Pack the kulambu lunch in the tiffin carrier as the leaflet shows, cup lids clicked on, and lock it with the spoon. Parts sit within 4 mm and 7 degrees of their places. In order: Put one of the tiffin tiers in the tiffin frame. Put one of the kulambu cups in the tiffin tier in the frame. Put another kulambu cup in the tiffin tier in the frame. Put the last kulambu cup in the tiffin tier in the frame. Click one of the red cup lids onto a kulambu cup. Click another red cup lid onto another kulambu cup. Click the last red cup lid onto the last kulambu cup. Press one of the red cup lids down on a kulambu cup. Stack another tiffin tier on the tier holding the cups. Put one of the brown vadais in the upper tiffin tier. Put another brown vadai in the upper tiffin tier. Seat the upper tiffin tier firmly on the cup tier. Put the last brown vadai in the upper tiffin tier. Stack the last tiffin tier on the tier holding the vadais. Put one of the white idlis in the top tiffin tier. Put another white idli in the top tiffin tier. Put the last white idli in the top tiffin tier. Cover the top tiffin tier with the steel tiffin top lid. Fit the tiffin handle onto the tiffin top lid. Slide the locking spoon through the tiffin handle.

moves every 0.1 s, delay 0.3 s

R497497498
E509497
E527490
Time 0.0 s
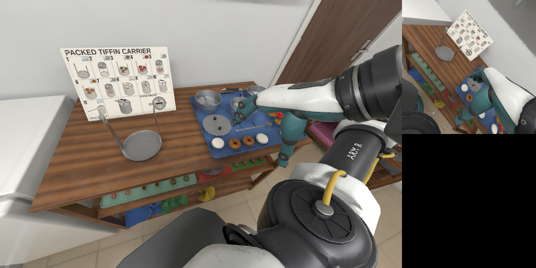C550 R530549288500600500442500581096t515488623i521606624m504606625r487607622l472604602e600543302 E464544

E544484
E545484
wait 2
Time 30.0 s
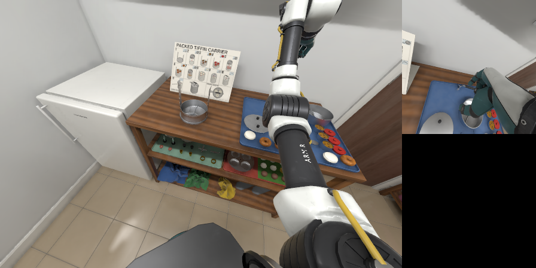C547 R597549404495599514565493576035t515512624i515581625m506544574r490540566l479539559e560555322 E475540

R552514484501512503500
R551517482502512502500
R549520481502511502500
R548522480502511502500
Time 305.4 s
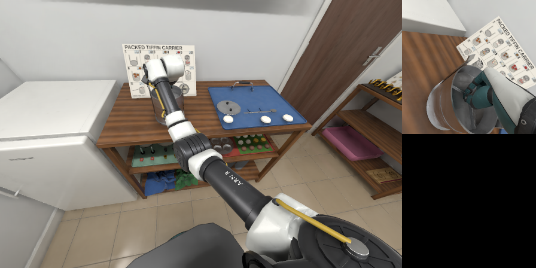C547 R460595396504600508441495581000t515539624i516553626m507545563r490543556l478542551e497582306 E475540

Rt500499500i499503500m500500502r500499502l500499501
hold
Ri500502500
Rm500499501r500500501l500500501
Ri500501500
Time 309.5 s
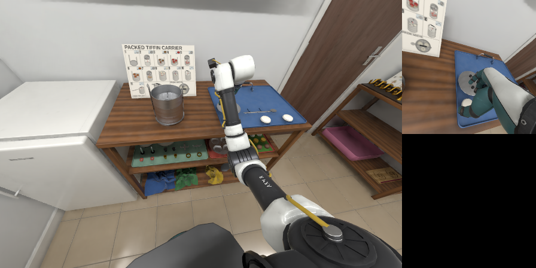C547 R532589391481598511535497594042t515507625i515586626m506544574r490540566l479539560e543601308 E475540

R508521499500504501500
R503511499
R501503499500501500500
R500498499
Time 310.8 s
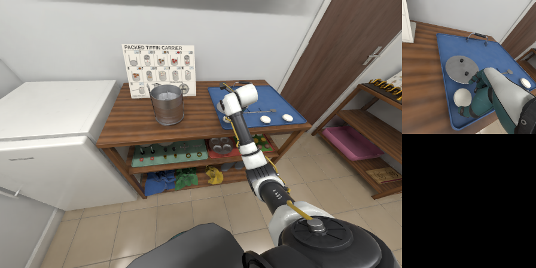C547 R545612391478597513551500586042t515507625i515586626m506544574r490540566l479539560e559610297 E475540

R500506499
R499503499
hold
hold
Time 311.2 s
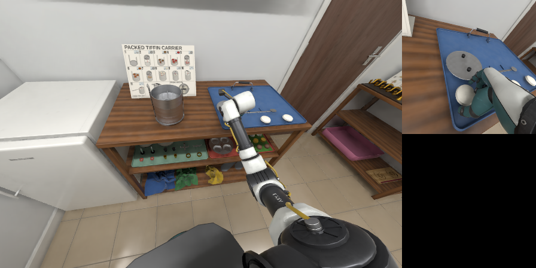C547 R545619391478597513551500586042t515507625i515586626m506544574r490540566l479539560e559612294 E475540

hold
Rt500504500i500496500
hold
Ri500495500
Rt500503500i500495500
Ri500495500
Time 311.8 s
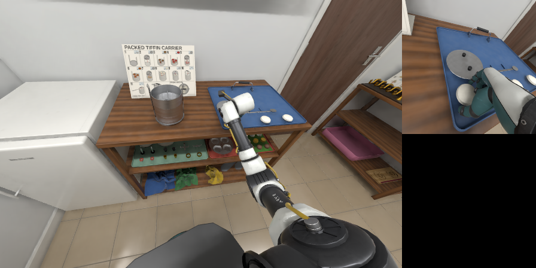C547 R545620391478597513551500586040t515509625i515584626m506544574r490540566l479539560e559613294 E475540

Rt500500499i500499500
Rt500505500i500495500m500499498r500501498l500501498
Rm500500497r500500497l500500497
Rt501507500i501494499m500500497
Ri501494499m500500497r500500497l500500497
Rm500500497r500500497
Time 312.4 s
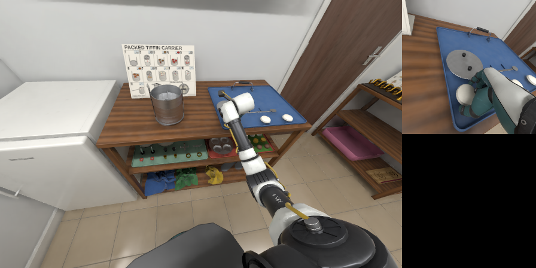C547 R545620391478597513551500586036t515511624i515580626m506544574r490540566l479539559e559613294 E475540

Rm500500497l501501498
Rm500500497r499501498l500501498
R500491499
R499481499
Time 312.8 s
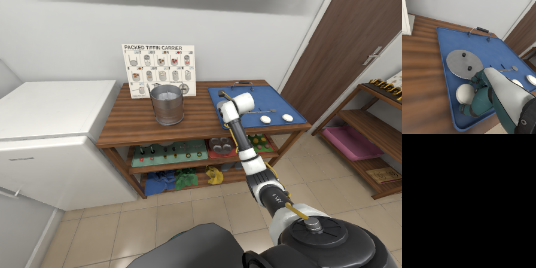C547 R545620391478597513551500586034t515512625i515579625m506544570r491540562l479539556e559613294 E475540

R493469499m500500499r500501499
R482460498500499500500
R471455498500498500500
R465455499500498500500
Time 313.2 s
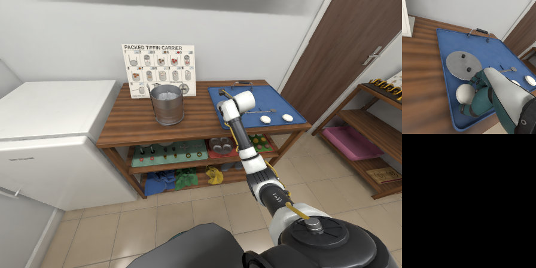C547 R545618391478597513551500586034t515512625i515579625m506544567r490541560l478540554e559612295 E475540

R462456500500497500500
R461457500500497500500
R459459500500497500500
R457461501500496500500
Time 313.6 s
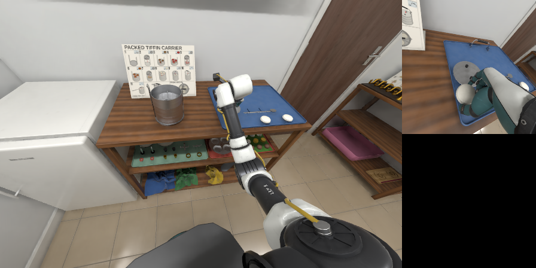C547 R534600391477597513549500587034t515512625i515579625m506544566r490541559l478540554e545606303 E475540

R455463502500496499500
R454464502500496500500
R452467503500497500500
R451470503501496500500
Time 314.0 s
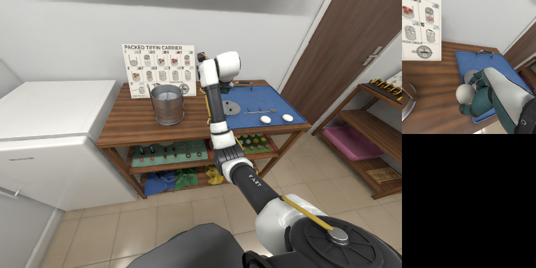C547 R518584391477597512545500589034t515512625i515579625m506544566r490541559l478540554e526596310 E475540

R450473504501496500500
R448476505500496500500
R447481506500497500500
R446487506501497500500
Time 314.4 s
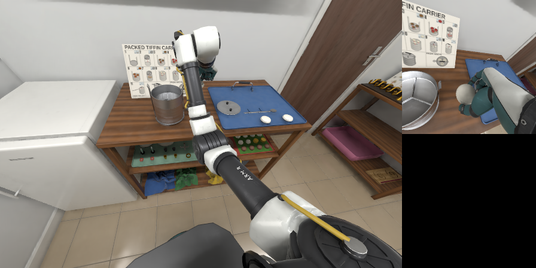C547 R498570393477597510540500592034t515512625i515579625m506544566r490541559l478540554e508582312 E475540

R446496506501497501500
R447505507501497501500
R453517507500497501500
R463528505
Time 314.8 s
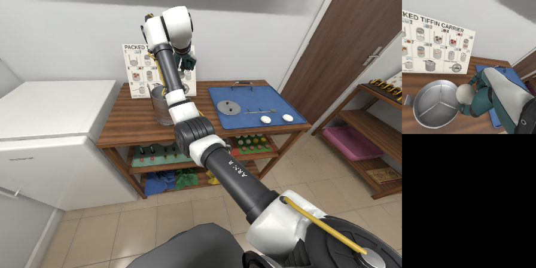C547 R476563397477597509535500594034t515512625i515579625m506544566r490541559l478540554e496568311 E475540

R478531503501499500500
R489527501501499500500
R496518499501499501500
R499508498
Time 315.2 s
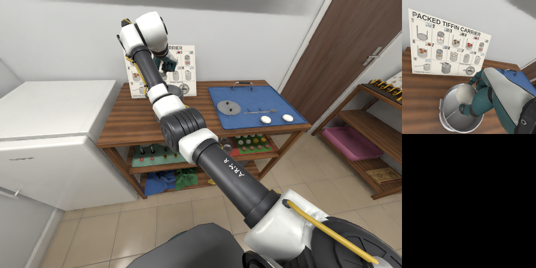C547 R457570400476597507532501595034t515512625i515579625m506544566r490541559l478540554e490560308 E475540

hold
hold
hold
hold
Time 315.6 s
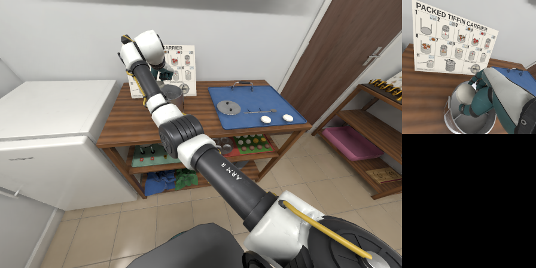C547 R454578400475597508530500595034t515512625i515579625m506544566r490541559l478540554e489565306 E475540

R501507500
R501515500
R501520500
R500519499
R500518498
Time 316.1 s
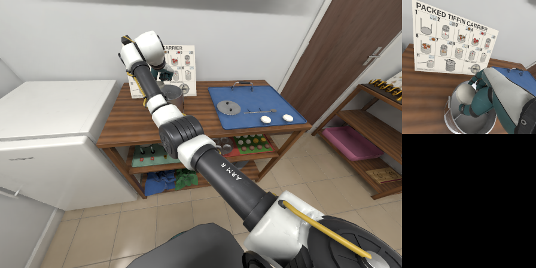C547 R454579401475597508530500595034t515512625i515579625m506544566r490541559l478540554e490566306 E475540

R500516498
R500513498
R500510498
R500507498
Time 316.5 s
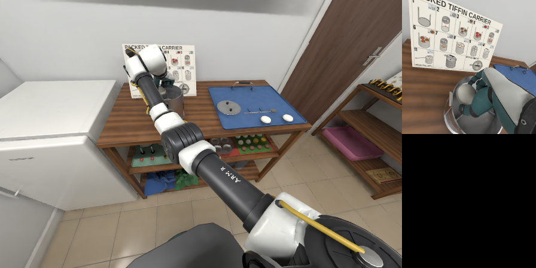C547 R454588401475597508530500595034t515512625i515579625m506544566r490541559l478540554e490571305 E475540

R500505498
hold
hold
hold
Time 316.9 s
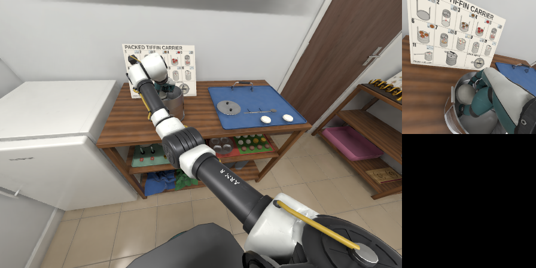C547 R454594401475597508530500595034t515512625i515579625m506544566r490541559l478540554e490575304 E475540

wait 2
Rt500503500i500497500
Rt501500500i500500501
Rt500498500i500502500
Rt500496500i500503500
hold
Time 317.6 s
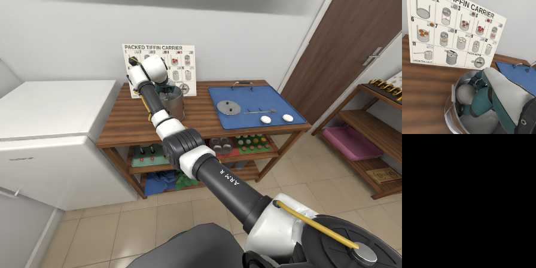C547 R454594401475597508530500595034t515512625i515579625m506544566r490541559l478540554e491575304 E475540

Ri500502500
Rt499500500i500502500m500500504r500500502l500500502
Rm500500506
Rt500501500m500500506
Rm500500504r500500502l500500502
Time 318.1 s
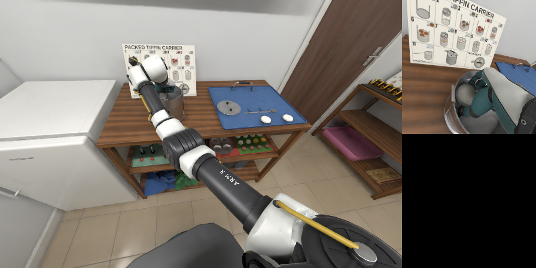C547 R454594401475597508530500595040t515508625i515583625m506544566r490541559l478540554e491575304 E475540

hold
Rr500500502
Rm500500501r500500502l500500502
R499493499r500500502
R499482499l501500501
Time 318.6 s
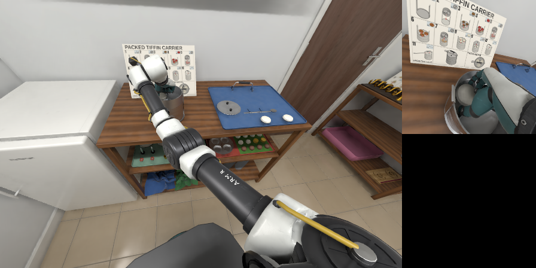C547 R454594401475597508530500595040t515509625i515584625m506544574r490541563l478540557e491575304 E475540

R500468498t500498500i500502500r500499501l501499501
R502457498500500499500r500499501
R512454498499501498500
R528460497498503498500
R541471497498504498500r500500501
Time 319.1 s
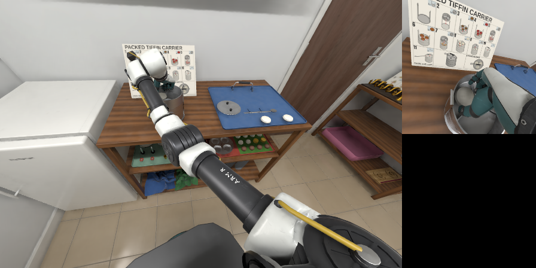C547 R454588401475597508530500595040t515509625i515585625m506544574r490541565l478540559e490572305 E475540

R549483497498504497500
R553494497497504495500
R554500498497505495500
R554504498497506495500
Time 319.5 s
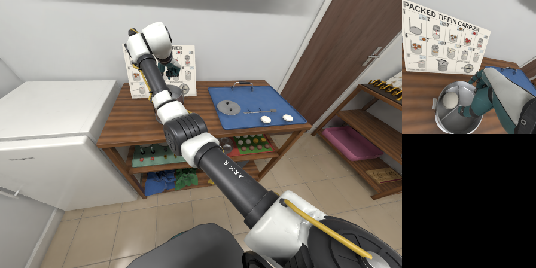C547 R464572401478597507534501594042t515507625i515586625m506544574r490540566l479539559e493565309 E475540

R554506497497506495500
R553508497496506495500
R552509497496507494500
R551510497496507494500
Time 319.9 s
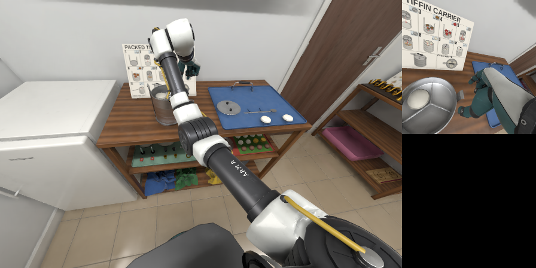C547 R484572400483598505540502592043t515507625i515586625m506544574r490540566l479539559e501572312 E475540

R552511497496507494500
R552512497496507494500
R551513497497507494500
R551514497497507494500
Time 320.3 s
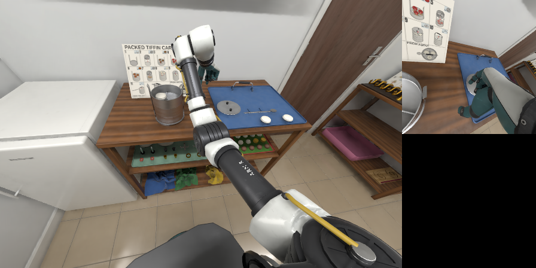C547 R509577399492600500549504587043t515507625i515586625m506544574r490540566l479539559e512578315 E475540

R552513497496507494500
R551513497496507494500
R551514497496507494500
R551515497497507494500
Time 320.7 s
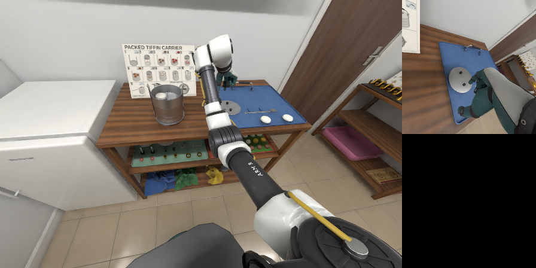C547 R532583398500600496558504581043t515507625i515586625m506544574r490540566l479539559e524583317 E475540

R551515497497507495500
R551515496497506495500
R551515496497506495500
R551516496497505495500
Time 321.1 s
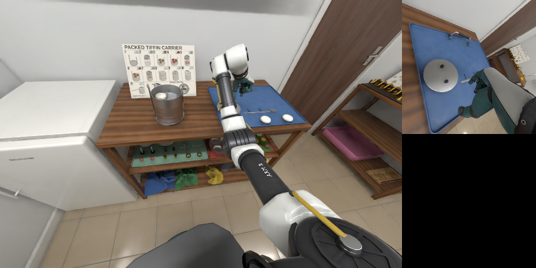C547 R554590397507599490567503575043t515507625i515586625m506544574r490540566l479539559e537586317 E475540

R550516496498505496500
R548515496498505496500
R544514496499504496500
R536512496499502497500
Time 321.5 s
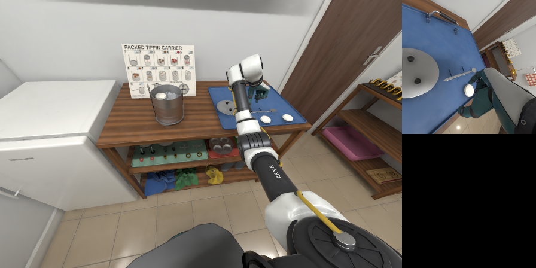C547 R576597395513598484573502569043t515507625i515586625m506544574r490540566l479539559e550587316 E475540

R527509495499502498500
R517504496
hold
hold
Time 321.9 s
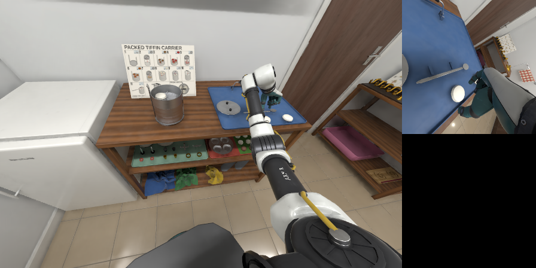C547 R595604394516597480577500564043t515507625i515586625m506544574r490540566l479539559e559588313 E475540

hold
hold
hold
R499508499
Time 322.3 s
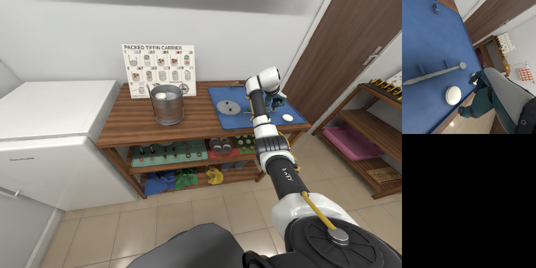C547 R599606393517596480577500563043t515507625i515586625m506544574r490540566l479539559e562587313 E475540

R499518499
R499522498
R499519498
R499517498
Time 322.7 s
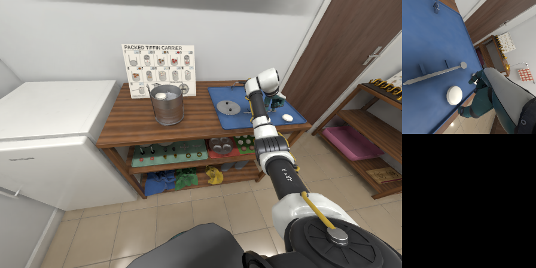C547 R599608393517596480577500563043t515507625i515586625m506544574r490540566l479539559e562588313 E475540

R500513498
R500509498
R499506499
hold
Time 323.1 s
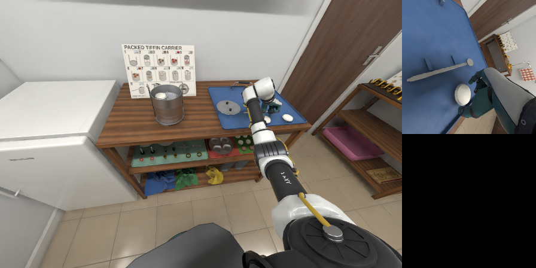C547 R599617393517596479577500563043t515507625i515586625m506544574r490540566l479539559e562592310 E475540

hold
R500498498
hold
Rt500504500i500495500
